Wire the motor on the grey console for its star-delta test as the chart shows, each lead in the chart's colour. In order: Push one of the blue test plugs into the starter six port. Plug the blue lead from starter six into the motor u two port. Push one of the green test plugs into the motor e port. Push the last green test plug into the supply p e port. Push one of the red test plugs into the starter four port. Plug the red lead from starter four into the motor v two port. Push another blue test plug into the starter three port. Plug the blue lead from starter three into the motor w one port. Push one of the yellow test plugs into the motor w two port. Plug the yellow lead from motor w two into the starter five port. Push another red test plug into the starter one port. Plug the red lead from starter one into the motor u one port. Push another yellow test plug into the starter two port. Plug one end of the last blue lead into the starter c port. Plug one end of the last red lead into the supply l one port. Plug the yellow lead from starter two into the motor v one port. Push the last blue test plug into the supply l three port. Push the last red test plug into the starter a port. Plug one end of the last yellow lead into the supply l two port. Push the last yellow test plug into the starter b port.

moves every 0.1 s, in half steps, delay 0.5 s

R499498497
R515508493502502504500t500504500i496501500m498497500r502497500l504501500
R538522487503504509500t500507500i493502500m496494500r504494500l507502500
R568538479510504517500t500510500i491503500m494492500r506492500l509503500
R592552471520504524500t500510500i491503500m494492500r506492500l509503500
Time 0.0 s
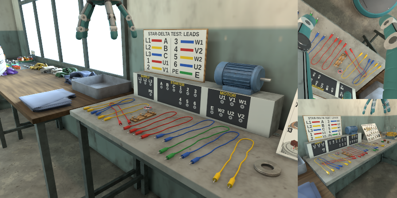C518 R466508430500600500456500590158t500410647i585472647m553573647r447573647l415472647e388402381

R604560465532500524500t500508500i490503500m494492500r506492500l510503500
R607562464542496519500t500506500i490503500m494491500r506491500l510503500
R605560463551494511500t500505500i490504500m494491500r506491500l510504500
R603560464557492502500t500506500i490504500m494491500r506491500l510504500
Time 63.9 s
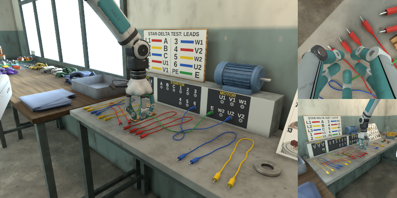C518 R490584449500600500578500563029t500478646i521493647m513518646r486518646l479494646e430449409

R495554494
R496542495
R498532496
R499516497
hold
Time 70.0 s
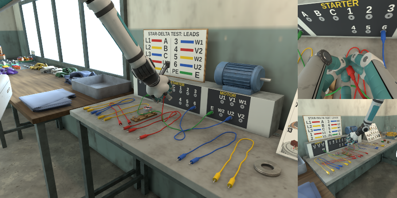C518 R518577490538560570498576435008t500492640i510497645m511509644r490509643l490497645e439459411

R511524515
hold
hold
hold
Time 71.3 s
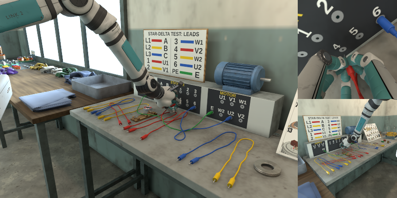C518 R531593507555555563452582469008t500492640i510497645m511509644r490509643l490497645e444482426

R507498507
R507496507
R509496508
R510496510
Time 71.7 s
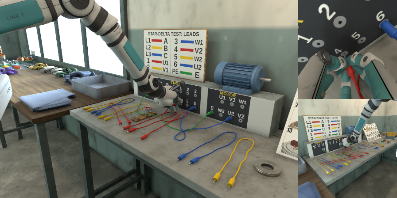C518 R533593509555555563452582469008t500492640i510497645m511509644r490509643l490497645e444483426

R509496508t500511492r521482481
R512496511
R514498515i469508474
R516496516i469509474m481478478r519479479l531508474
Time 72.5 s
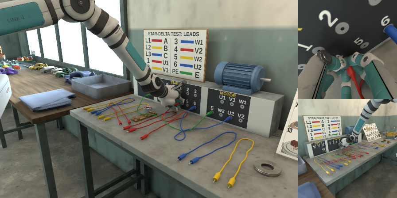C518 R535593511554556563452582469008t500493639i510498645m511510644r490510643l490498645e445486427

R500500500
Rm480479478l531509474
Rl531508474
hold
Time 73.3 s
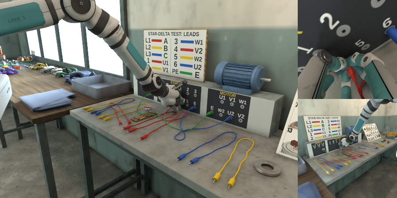C518 R535593511554556562452582468008t500494639i510498645m511509644r489510643l490498645e445486427

R495498497t500497502i488503493m492495495r507495496l512503493
R493498493504500498500t500495503i491503495m494498497r506498497l509503495
R488500489506500495500t500495503i493502496m495499498r505499498l507502496
R486502485506500495500t500495503i494502497m496500499r504500499l506501497
R485502483506500495500t500496502i495502497m496501499r503501499l505502497
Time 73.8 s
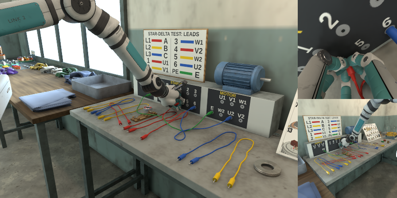C518 R535593511555555563452582469008t500493640i510498645m511509644r489510643l490498645e445486427

Rt500495502i496502498m497502500r502502500l503502498
Rt500496502i497502498
Rr502501500
R499498497500500500500l502502499
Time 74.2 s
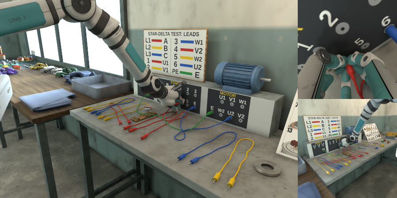C518 R535593511556552564454584472013t500489642i511496646m512510644r489510644l490496646e445485427

Rt500505498i490504494m494494496r506494496l510504494
Rt500518489i473510479m483479482r516479482l527510479
R500498500t500529477i460514458m475468463r525468463l540514458
R503498502t500527478i460514455m475468460r525468461l540515455
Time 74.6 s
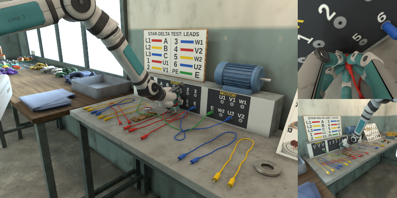C518 R533593509557549566456586474018t500483645i511496646m511513645r489513645l490496646e445485427

R507498505t500526476i457515448m473467454r527467454l543515447
R507498507t500524478m472468456r527468456l543513449
R510500510i458513450
R513500513l543512450
R514498515i458513450l542513450
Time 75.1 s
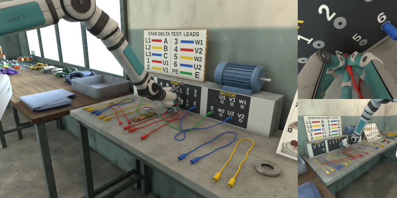C518 R533593509557549566456586474009t500490641i509496645m510510644r490510644l491496645e445485427

R518498517
R521500519
R521500522t500522480l542511450
R525500524i458512451
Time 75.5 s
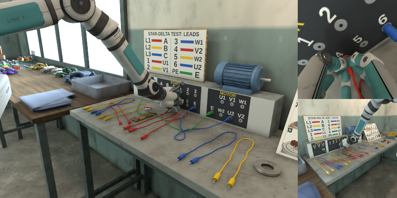C518 R534593510557549566456586474007t500493639i509498644m511508643r490509643l491498644e445486427

Rt500521480
R503502502500500500500l542511451
hold
hold
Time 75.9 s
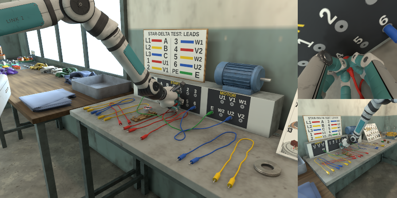C518 R534593510557550566456586474006t500494639i509499643m511508643r489508643l491499643e445487427

hold
R505502506
hold
R502500504501500498500t500514489i470509474m480478477r520478477l530509474
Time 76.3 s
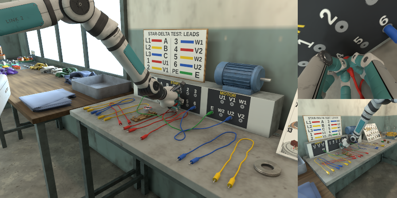C518 R534593510557550565455585473006t500494639i509498643m511508643r489508643l492499643e445487427

R499500502t500503498i494502497m496495497r504495497l506502497
R497500498t500499500i500501500m499500500r500500501l500500501
Ri500500499m500500499r500500499l500500499
R493500493t500495501i506498500m500504500r499504500l494498500
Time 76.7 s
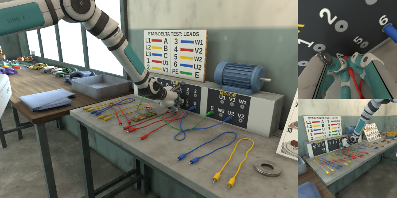C518 R534593510557550565456586473006t500494639i509498643m511508643r489508643l492499643e445486427

R479496481t500491503i509497501m500506501r499506501l491497500
R464484464498496499500t500493503i509497501l492497501
R450464446493488495500t500494504m500504502r500504502l494498502
R443446434483474486500t500496502i503499501m500503501r500503501l496499501
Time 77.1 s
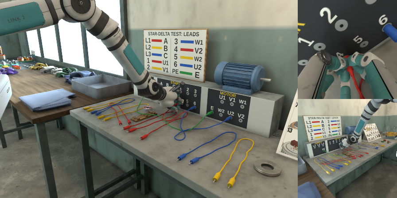C518 R534593510557549566456586474010t500491641i510497645m513509644r488509644l490498645e445486427

R451432430472452471500t500496502m500503501r500502501
R461428432464436461500r500502501l498499500
R471432436461428454500t500498501
R474442439461424451500
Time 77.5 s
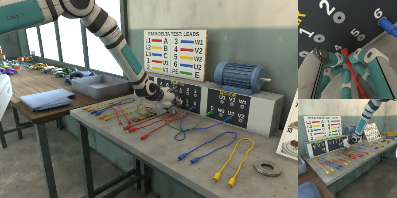C518 R530592506557550566457586473021t500483643i518494645m513514645r487514645l483495645e444481425

R475456437459424450500
R476466435458424452500i501500500
R476476435457424453500
R476486435456422455500
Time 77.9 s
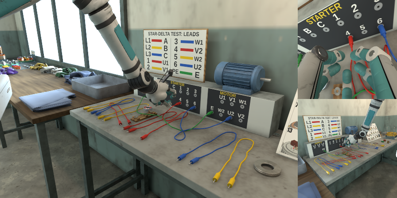C518 R519579492545553572487584447027t500479646i521493646m513517646r487517646l479494646e440463414

R477494438455422460500
R476498440454422461500
R476506440453420463500
R476512440450420466500
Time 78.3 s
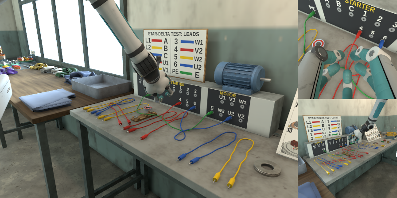C518 R512570479524563574549558435028t500478646i521493646m513518646r487518647l478493646e437453403

R477522441450418471500
R476530443449420475500
R476542443450424481500
R476548447456430487500
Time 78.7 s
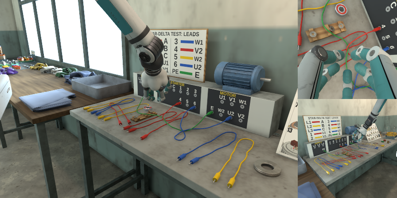C518 R506569465508580559592517465028t500478646i522493646m513518646r487518647l478493646e434448399

R482544456466448493500
R488534468475466497500
R494518481
hold
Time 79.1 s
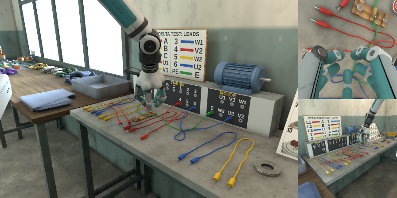C518 R500574452501596528597492524028t500478646i522493646m513518646r487518647l478493646e431446400

hold
R496516492498484499500
R493536485498468499500
R491548484499464502500
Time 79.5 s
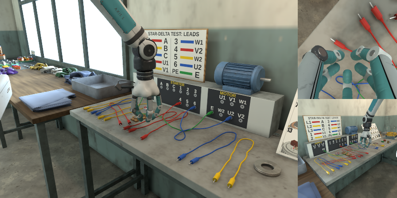C518 R496584442500600502579498562028t500478646i522493646m513518646r487518647l478493646e433449405

R491548484499466502500
R493542488500478500500
R496530495
R498524496
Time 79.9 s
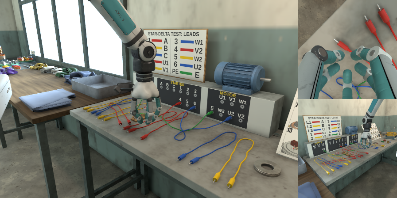C518 R496586441501600501575499566028t500478646i522493646m513518646r487518647l478493646e433450405

R499520497
R499512497
hold
hold
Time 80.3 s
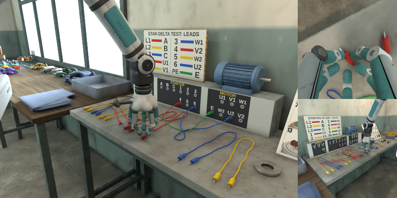C518 R494597438500600500557500582028t500478646i522493646m513518646r487518647l478493646e438455407

R498494499t500501500i499500500m500499500r501498500
R498486499t500504500i496501500m498497500r503496500l504501500
R499484497
R499484497t500504500i496501500m499499500
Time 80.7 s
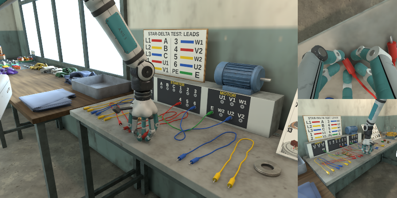C518 R494601438500600500557500582028t500478646i522493646m513518646r487518647l478493646e439457408

Rt500499500i496501500m500501500r500500499l504501500
R498494499i496501500l504501500
Ri496501500l504501500
R499498497i495501500l504502500
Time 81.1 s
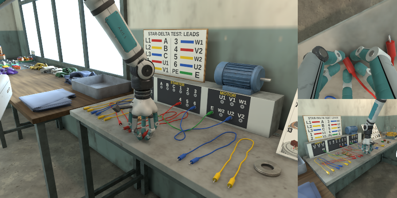C518 R494599438500600500557500582025t500480646i520494646m513517647r488516647l480493646e439457408

Ri495501500l504502500
Ri495502500l504502500
Rt500501499i499501499m499499499l501500499
Rt500502499i497501497m497497498r503497498l503500498
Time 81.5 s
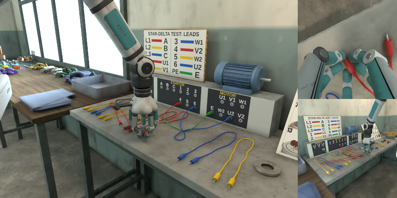C518 R494598438500600500557500582026t500480647i516495647m513518647r488516647l484495646e438456407

Rt500503499i496501497m497496498
R502496504t500506498i491503495m494492496r506492496l509503495
R508496510t500510495i485505491m491488492r510488492l515505491
R510496514t500512494i481506488m489486490r512485490l519506488
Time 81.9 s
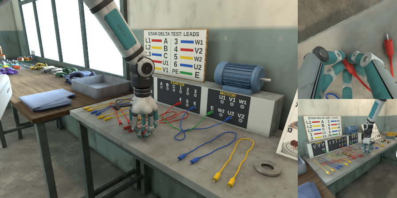C518 R494598438500600500557500582027t500479647i512496648m513518647r487517647l487496647e438456407

R509496511i481505487r511488490l519504487
R505496506t500505497r510489491l517505488
Rm489490492
Rt500503498i482505488
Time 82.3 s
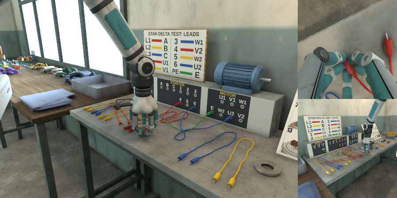C518 R495598439500600500557500582020t500483645i512497646m512514645r489514646l488497646e438456407

Rl517505489
Rt500504498i481506487r511489491l518506488
Rt500512492i472509477m483482483r517482482l527509478
Rt500515490i468510472m481479479r519478478l531510473
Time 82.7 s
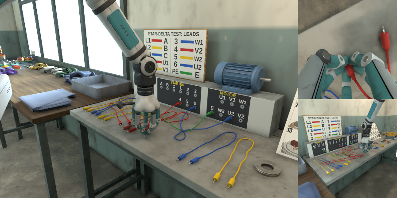C518 R496597441500600500557500582012t500489642i511497646m511511644r490511644l489497645e439457408

R500484500t500514490
R502464501t500512491i468510472m481479479r519479478
R502454504l531510473
R502454504t500511492r520479478
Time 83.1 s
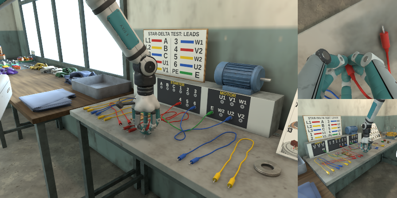C518 R496597441500600500557500582012t500489642i511497646m511511644r490510644l489497645e439457408

R503468502i469510473
R501486498
hold
hold
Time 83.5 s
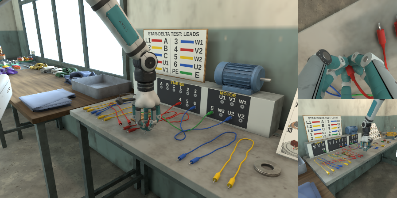C518 R497593441500600500557500582009t500491641i510497645m510510643r490510643l490497645e437455408

R511476498504508498500
R524452500509520497500
R542432499518542495500t500511493i468510472m480480479
R554426498528564495500
R563436497534578499500
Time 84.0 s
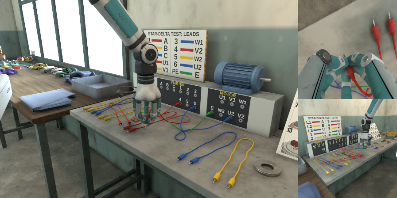C518 R497587442500600500557500582009t500491641i510497645m510510643r490510643l490497645e435452407

R567452498537582503500
R572470498536582508500
R570486497535582512500t500510493i468511471r521480478l531511472
R570498497536582515500
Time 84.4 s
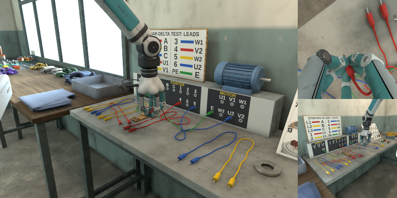C518 R503579443503600507570493571009t500491641i510497645m510510643r490510643l490497645e433449403

R568506496536580518500
R566512496539580522500i468511472m479480478
R564514495539580522500
R563514497540578523500
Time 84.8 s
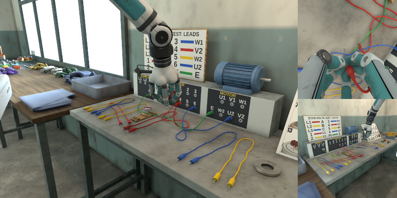C518 R518568444512595528598484514009t500491641i510497645m510510643r490510643l490497645e434447396

R564514498542576524500
R567516498542576527500t500509494
R569518499542574527500
R570522500545572526500
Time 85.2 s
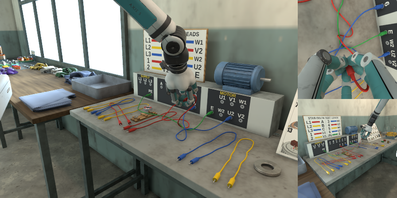C518 R533569444521588543588503452009t500491641i510497645m510510643r490510643l490498645e442453393

R573526504548572526500
R579536508550572527500
R583546513551568525500m478480478
R582558518547556520500
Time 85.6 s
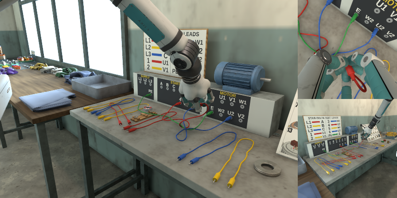C518 R549572444534578553543537418009t500491641i510498645m510510643r490510643l490498645e449461391

R575562522539542514500t500508495i468511471r522480478
R556554521523524506500
R536538518
R518518510
